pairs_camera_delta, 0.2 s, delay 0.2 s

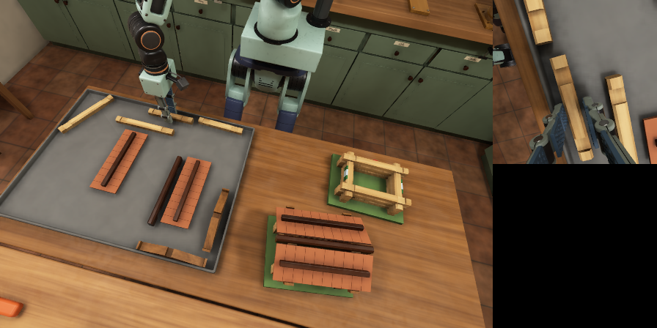R -252 -166 808, -7 49 87, -23 84 -49, 26. Base. Camera 671, 8 -49 -87

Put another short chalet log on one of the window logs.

position x=+0 y=+0 z=+0 grip=-26
